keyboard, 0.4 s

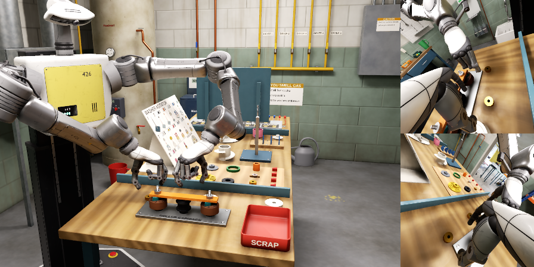R -173 474 1094, 0 100 0, 96 0 29, 40, tips 12 11 130, 16 87 129, 7 47 80, -11 43 71. L -36 463 1083, 0 100 0, 88 0 48, 40, tips 12 -11 131, 16 -88 129, 7 -47 81, -11 -43 71. Base. Camera 1324, 0 26 96, 100 1 0

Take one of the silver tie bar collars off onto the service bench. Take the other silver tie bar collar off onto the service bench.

R> d12 r26 s27 e13 x19 thumb 3 12 -5 index 1 -6 -2 L> d22 r25 s37 e16 x19 thumb 3 -12 -6 index 1 7 -3
